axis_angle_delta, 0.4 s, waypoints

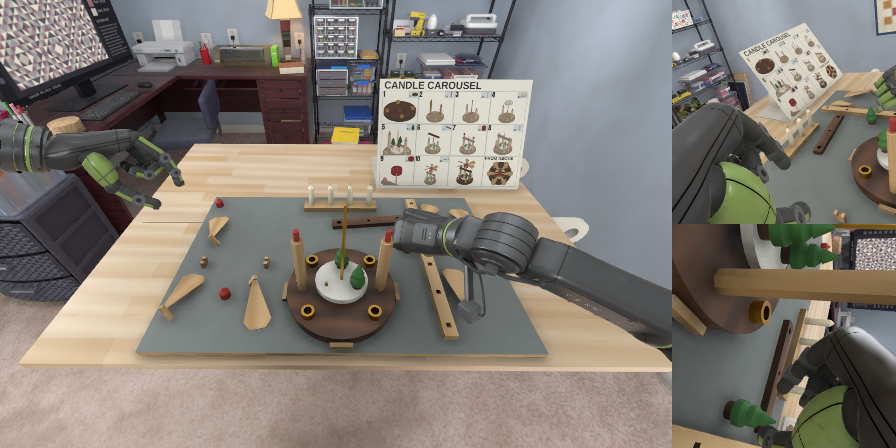R 520 -151 81, 68 -20 -70, 26 96 -2, 18, tips 15 24 125, 16 70 126, 6 44 74, -10 40 66, -21 39 59. L 475 269 239, -2 -55 -83, -71 59 -38, 19, tips 15 -23 124, 15 -70 126, 6 -44 74, -10 -40 66, -21 -39 59. Base. Head 0 42. Camera 106 1 499, 74 0 -67, 0 -100 0

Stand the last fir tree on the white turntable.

right position: 1.9 -0.5 -1.9; gripper: 1.9; thumb: 0.0 0.0 0.0; index: 0.0 0.0 0.0; middle: 0.0 0.0 0.0; ring: 0.0 0.0 0.0; little: 0.0 0.1 0.0
left position: 0.0 0.0 0.0; rotation: 0.80 -0.57 -0.20 0.2; gripper: 1.8; thumb: -0.1 0.1 0.0; index: 0.0 -0.1 0.0; middle: 0.0 0.0 0.0; ring: 0.0 0.0 -0.1; little: -0.1 0.0 0.0
base: 0.0 0.0 0.0
